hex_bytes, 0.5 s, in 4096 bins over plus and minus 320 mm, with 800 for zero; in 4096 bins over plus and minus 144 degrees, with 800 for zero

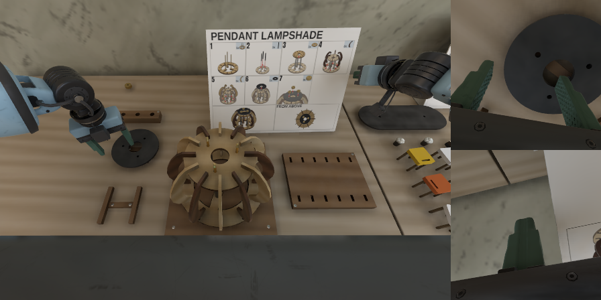R 401 376 514, -2 58 81, -100 -1 -2, 0. L -322 481 328, 0 100 -1, 90 1 43, 73. Base. Head 0 57. Camera 534, 0 84 54, 100 0 0

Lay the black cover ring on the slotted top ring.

8648258677FF7F9800FED80080080080080080055D800800800800800
